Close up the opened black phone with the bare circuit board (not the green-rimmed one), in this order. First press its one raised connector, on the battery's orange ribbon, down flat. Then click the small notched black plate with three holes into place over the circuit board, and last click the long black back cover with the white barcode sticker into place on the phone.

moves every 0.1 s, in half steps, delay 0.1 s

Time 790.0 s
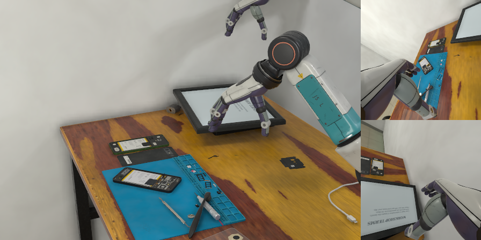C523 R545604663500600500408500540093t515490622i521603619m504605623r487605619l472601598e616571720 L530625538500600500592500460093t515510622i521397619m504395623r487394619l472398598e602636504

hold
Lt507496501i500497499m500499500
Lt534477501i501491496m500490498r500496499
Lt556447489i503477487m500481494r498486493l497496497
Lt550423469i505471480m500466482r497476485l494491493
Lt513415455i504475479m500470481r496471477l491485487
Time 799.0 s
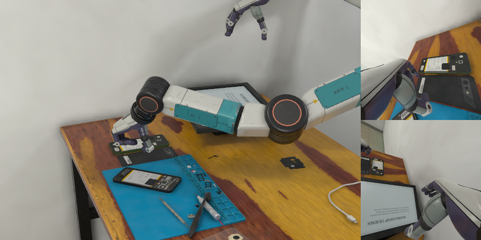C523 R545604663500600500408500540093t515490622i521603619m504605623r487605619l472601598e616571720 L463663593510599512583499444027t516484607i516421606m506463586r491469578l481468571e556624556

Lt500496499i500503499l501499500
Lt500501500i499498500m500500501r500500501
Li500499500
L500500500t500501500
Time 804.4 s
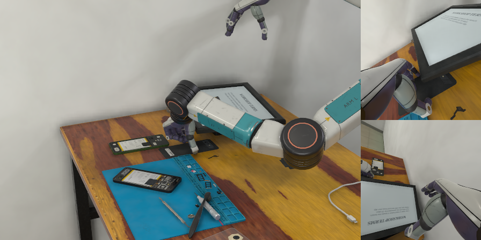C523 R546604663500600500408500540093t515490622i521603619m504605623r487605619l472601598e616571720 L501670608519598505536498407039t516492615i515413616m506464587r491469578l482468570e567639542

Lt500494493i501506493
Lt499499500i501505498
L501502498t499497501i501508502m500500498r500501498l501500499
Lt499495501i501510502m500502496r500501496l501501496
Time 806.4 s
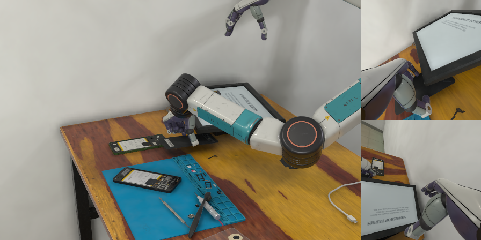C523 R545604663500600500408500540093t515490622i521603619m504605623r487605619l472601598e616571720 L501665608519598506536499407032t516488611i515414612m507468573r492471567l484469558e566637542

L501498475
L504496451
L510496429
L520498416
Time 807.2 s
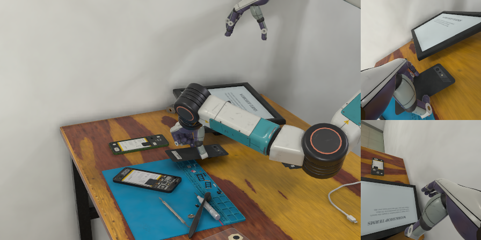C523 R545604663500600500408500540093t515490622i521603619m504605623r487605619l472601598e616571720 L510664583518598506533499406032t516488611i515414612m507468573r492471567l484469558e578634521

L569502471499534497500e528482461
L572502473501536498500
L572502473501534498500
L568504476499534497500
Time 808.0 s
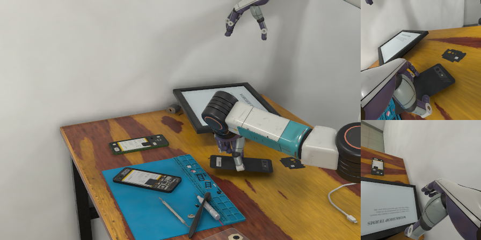C523 R545604663500600500408500540093t515490622i521603619m504605623r487605619l472601598e616571720 L537667572519598497489499401032t516488611i515415612m507468573r492471567l484469558e590627507

L509520496
L504510498t500495499i500506500r500500498
Lt500498500i500502500r500500499
Lt500500501i500500501r500500501
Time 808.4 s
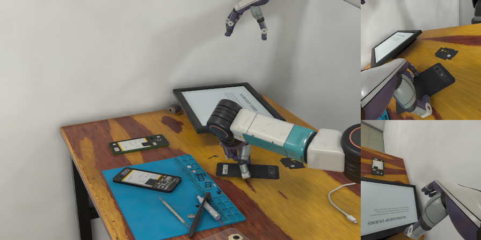C523 R545604663500600500408500540093t515490622i521603619m504605623r487605619l472601598e616571720 L539671571520598497487499401032t516488611i515415612m507468573r492471567l484469558e591628506

Lt500501501i500499501r499500500
Lt500502502i500499502r500500499
Lt500502503i500498503r500500499
Lt500502504i500497504
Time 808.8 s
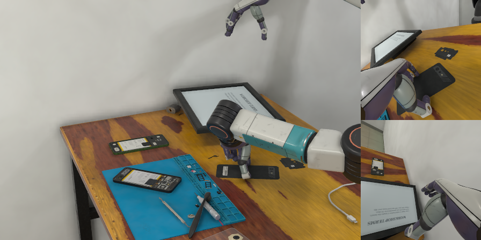C523 R545604663500600500408500540093t515490622i521603619m504605623r487605619l472601598e616571720 L539671571520598497487499401033t516489612i515414613m507468573r492471567l484469558e591628506

Lt500503503
Lt500504503i501497502
L501504498t500505503i501497501
L501502498t500506502
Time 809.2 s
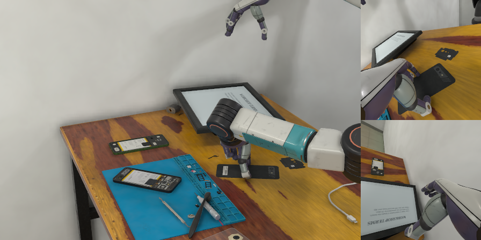C523 R545604663500600500408500540093t515490622i521603619m504605623r487605619l472601598e616571720 L539670571520598497487499401034t516488615i515411617m507468573r492471567l484469558e591627506

L501498498
L501490498t499507501i499501499
L501482498
L503478499t500500499i500502499m500499505r500500503l500500504
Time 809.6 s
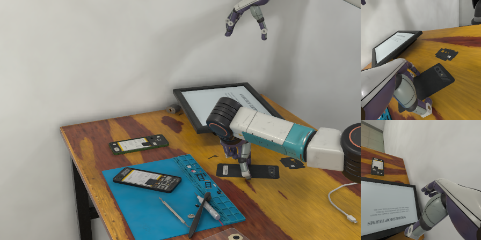C523 R545604663500600500408500540093t515490622i521603619m504605623r487605619l472601598e616571720 L539668571520598496487499401040t516494617i515411617m507468573r492471567l484469558e591626506

L502484501t500497499m500498509r499498505l500501505
Li500501500m500497509r499498505l499499508
Li500501500m499497508r499498505l499499505
hold
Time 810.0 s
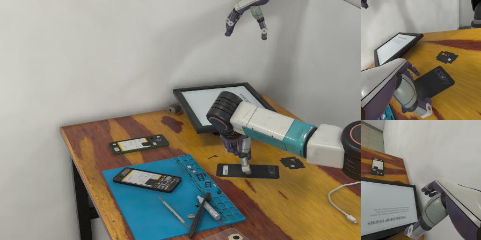C523 R545604663500600500408500540093t515490622i521603619m504605623r487605619l472601598e616571720 L539666571520598496487499401038t515492616i515412616m507465582r491469573l483469565e591626506

Lm500499503r500500502l500499502
R503492499 L500494500r500500502l500499502
R503482499e504486498 L500482500l500499502e501492503
R501470498e505474496 L501470498r500500502l500499502e502482504
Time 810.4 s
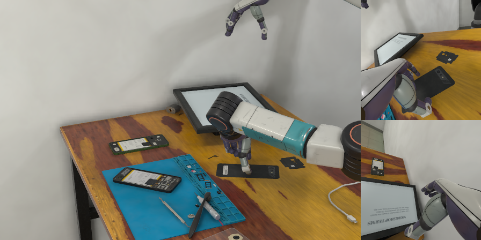C523 R546603663500600500408500540093t515490622i521603619m504605623r487605619l472601598e616569720 L539665571520598497487499401038t515492616i515413616m506464586r491469577l482468567e591625506

R503462499e506466494 L501462498r500500501e503476507
R503458499e508462495 L500458500l500500503e503470507
R500450500e509456494 L500450500e501466505
R500450500e509456494 L503450499499502502500l500500501e502466504
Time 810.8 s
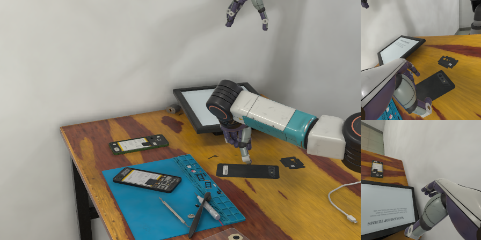C523 R546593663500600500408500540093t515490622i521603619m504605623r487605619l472601598e617560718 L539656571520598497487499401038t515492616i515413616m507464586r491469578l482467570e591618507

R501456498e508460495 L502456501e502468504
R501460498e508462495 L500460500500500500500e501468505
R502460501e507462497 L500460500e502468504
R502462501e507462497 L500462500e502468504
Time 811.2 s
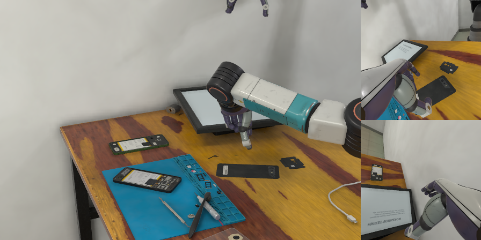C523 R546584663500600500408500540093t515490622i521603619m504605623r487605619l472601598e619551717 L539646571519598496487499401038t515492616i515413616m507464586r491468578l482468570e591611508

R500464500e507462497 L500464500e502468504
R500464500e505464496 L500464500e502468504
R500462500e505464496 L502462501e502468504
R502460501e505462496 L502460501e502466504
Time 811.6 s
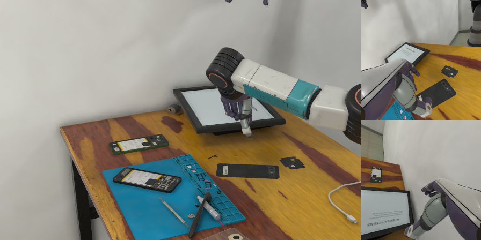C523 R546575663500600500408500540093t515490622i521603619m504605623r487605619l472601598e620543716 L539638571519598496487499401038t515492616i515413616m507464586r491468578l482468570e591604509

R502458501e507460497 L501458498e502464504
R500460500e505460496 L501460498e502464504
R500462500e505460496 L500462500e502464504
R500462500e504460498 L500462500e502464504
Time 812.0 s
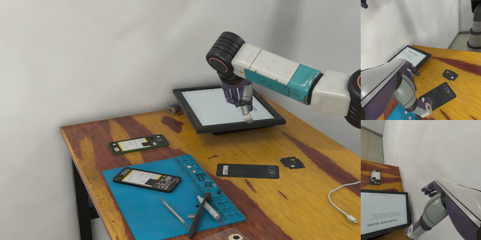C523 R546567663500600500408500540093t515490622i521603619m504605623r487605619l472601598e621534715 L539629571519598496487499401038t515492616i515413616m507464586r491468578l482468570e592596510

R500458500e504460498 L502458501e502464504
R500458500e504460498 L502458501e501464503
R500460500e504462498 L500460500e501464503
R502462501e504462498 L500462500e501464503
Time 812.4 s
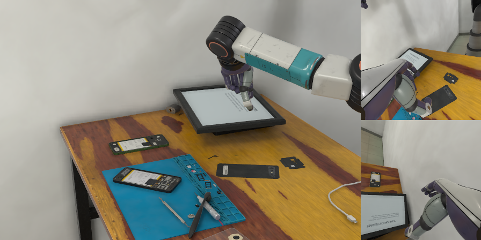C523 R545558663500600500408500540093t515490622i521603619m504605623r487605619l472601598e622526715 L539620571519598496487499401038t515492616i515413616m507464586r491468578l482468570e592588511

R502462501e504462498 L500462500e501466505
R502466501e503464499 L501466498e501466505
R500472500e503466499 L502472501e502468504
R500482500e500478500 L502482501e502480504
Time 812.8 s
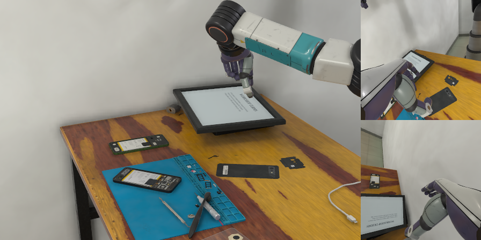C523 R546550663500600500408500540093t515490622i521603619m504605623r487605619l472601598e622517714 L539612571519598496487499401038t515492616i515413616m507464586r491468578l482468570e592580512

hold
hold
hold
hold
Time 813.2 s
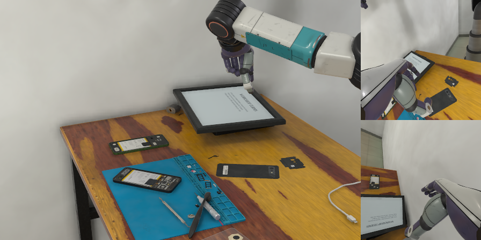C523 R545549663500600500408500540093t515490622i521603619m504605623r487605619l472601598e622517714 L539611571519598496487499401038t515492616i515413616m507464586r491468578l482468570e593580512

hold
L499502506500486500500t500499498i500502498
L497506512500470500500t500497500i500504500
L499510518500458500500t500489499i501511499m500501498r500501497l501501498
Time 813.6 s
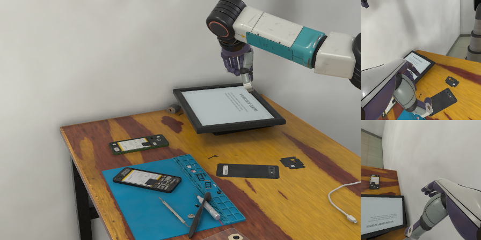C523 R545549663500600500408500540093t515490622i521603619m504605623r487605619l472601598e622517714 L539612572520598498494499400037t516491615i515414615m507464586r491468578l482468570e594580511

L498514520500448500500t500498500i500501500m500500501r500500499l500500501
L497516521500444500500t500494499i500506499m500501498r500501498l501500499
L497514524500442500500t501490498i501511498m500502496r500501496l501501496
L496514526500442500500t501487498i502513498l502501496
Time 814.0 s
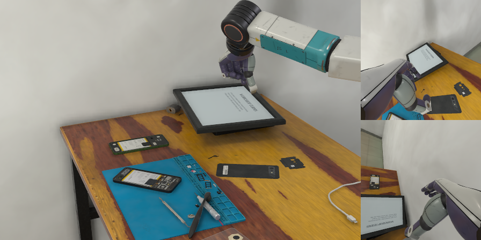C523 R545549663500600500408500540093t515490622i521603619m504605623r487605619l472601598e622517714 L538615577520598505533498406026t515484615i515422615m507465585r491469577l482468569e601580506

L497516524502442501500t501493498i501507498m500502496r500501496l502500496
L497516524501442503500t499513499i498485500m500498505r500499503l500500504
L499516525500442500500r500499503l500500504e520522502
L498516527500442500500t498512500r500499503e515536514
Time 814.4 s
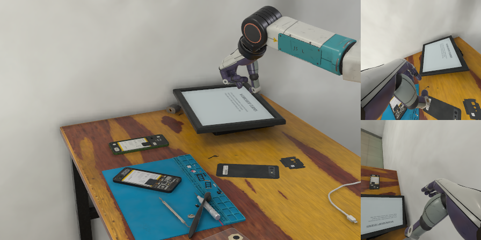C523 R545549663500600500408500540093t515490622i521603619m504605623r487605619l472601598e622516714 L537619582515598513571498429023t516482613i516422614m507466584r492469576l483469567e606583504

R500500500 L496516526500440500500l500499502
L497516524500440500500t500502500i500499500r500500501
L499516525499442502500
L498514527499442502500l500499502
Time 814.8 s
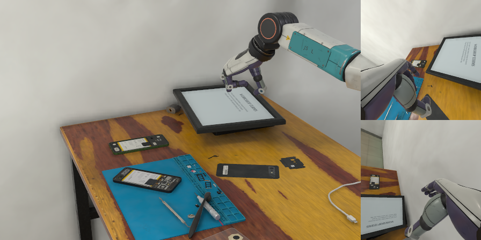C523 R545549663500600500408500540093t515490622i521603619m504605623r487605619l472601598e622517714 L536623588508598518594498467035t515490613i515415614m507464587r492469578l482468569e608593511

L496514526500442500500
L496516526500442500500
L499518525497442501500
L499518525497442501500
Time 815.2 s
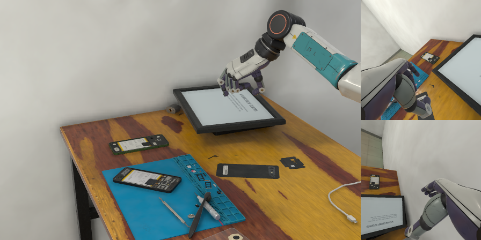C523 R545549663500600500408500540093t515490622i521603619m504605623r487605619l472601598e622517714 L535626594499598520599498511036t515490613i515415614m507464587r492469579l482468570e607606525

L498516527500440500500
L497516528500442500500
L499518525498442499500
L508524519498442499500
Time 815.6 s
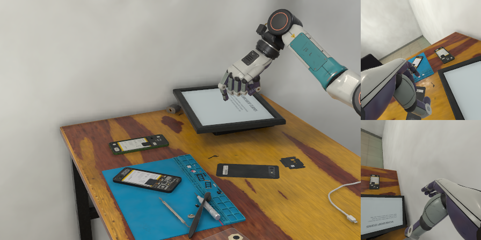C523 R545549663500600500408500540093t515490622i521603619m504605623r487605619l472601598e622517714 L534630600491598518585498553036t515490613i515415614m507464587r492469579l482468570e606615545

L520530510498442499500
L540542492499444502500
L558552477499446502500e576542553
L571558463500446500500e607548562
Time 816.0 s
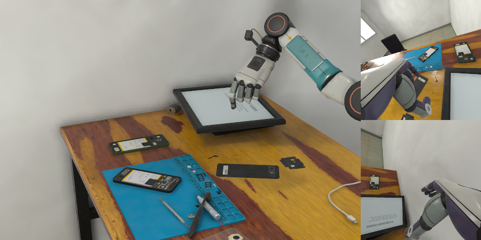C523 R545549663500600500408500540093t515490622i521603619m504605623r487605619l472601598e622517714 L540638599484598512554499584036t515490613i515415614m507464587r492469579l482468570e614622558

L576560459500448500500e611538555
L576562459499450502500e601524542
L574562458499450502500e588514532
L568556461497454501500e572506525
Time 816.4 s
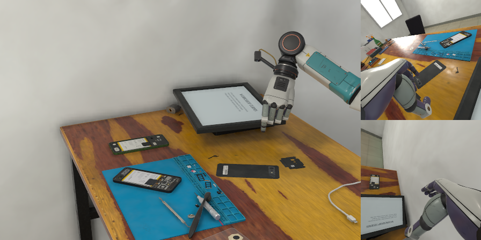C523 R545549663500600500408500540093t515490622i521603619m504605623r487605619l472601598e622517714 L556651591480598505517498599036t515490613i515415614m507464587r492469579l482468570e637628568

L559548468497460501500
L545536476500468500500
L532526482500478500500
L518514490498488499500
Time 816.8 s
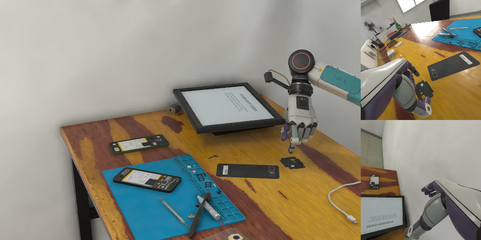C523 R545549663500600500408500540093t515490622i521603619m504605623r487605619l472601598e622517714 L568661584478598499489498599036t515490613i515415614m507464587r492469579l482468570e647628571

hold
L500498500500500500500
hold
hold
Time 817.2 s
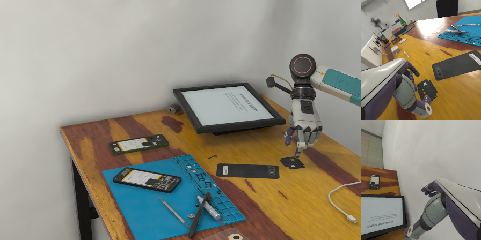C523 R545549663500600500408500540093t515490622i521603619m504605623r487605619l472601598e622517714 L569662583479598498486499599036t515490613i515415614m507464587r492469579l482468570e647628571

L500500500
L500502500
L503516499500492500500
L505530499500486500500e495500504
L504532500500488500500e494500499
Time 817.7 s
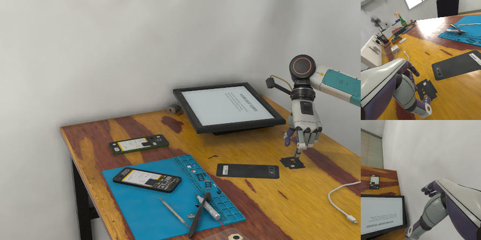C523 R545549663500600500408500540093t515490622i521603619m504605623r487605619l472601598e622517714 L570665583479598497482499598036t515490613i515415614m507464587r492469579l482468570e647628572

L503528499500494500500
L501520498
L500514500
L502508501
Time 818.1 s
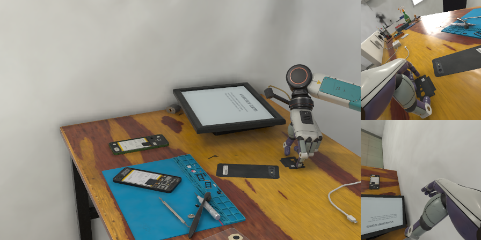C523 R545549663500600500408500540093t515490622i521603619m504605623r487605619l472601598e622517714 L570670583479598496478499598036t515490613i515415614m507464587r492469579l482468570e647628572

L502508501
hold
Lt499498498i500502498
Lt500494495i501505493
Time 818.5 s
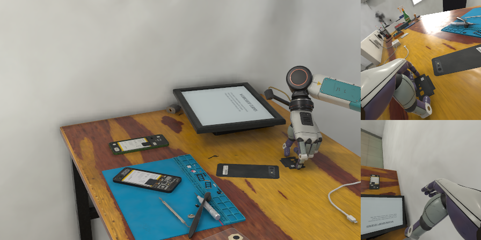C523 R545549663500600500408500540093t515490622i521603619m504605623r487605619l472601598e622517714 L570671583478598496478499598035t515490612i515414613m507464587r492469579l482468570e647628572

L501506498i501506493
L501502498500498500500t501495496i501505494
Lt500500501i500503501m500500499r500500499
Lt499498501i500508502m500501497r500501496l500500498
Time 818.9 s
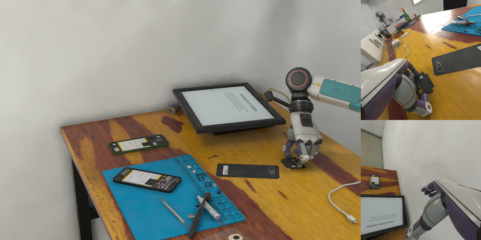C523 R545549663500600500408500540093t515490622i521603619m504605623r487605619l472601598e622517714 L570672583479598496477499597030t516485608i515416607m507464587r492469579l482468570e647628573

Lt499497500m500502496l501501496
Lt499495499i501506499m500502496r500501496
Lm500502496r500501496l501501496
Lt500494499m500502496r500501496l501501496
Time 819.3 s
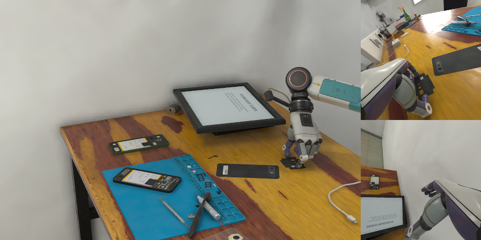C523 R545549663500600500408500540093t515490622i521603619m504605623r487605619l472601598e622517714 L570671583479598496477499597029t515487609i515418609m507466582r492470575l483469566e647628573

Lm500501496r500501496l501500496
Lm500501496r500501496l501500497
L500496500m500501496r500501496l501500497
L500490500m500500496r500501496
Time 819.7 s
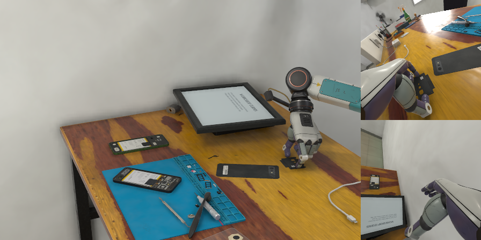C523 R545549663500600500408500540093t515490622i521603619m504605623r487605619l472601598e622517714 L570671583479598496477499597029t515487609i516418609m507468577r492471570l483469561e647628573

L500486500
L500484500
L497480498500502500500m500500498r500500497
L492478498500504500500
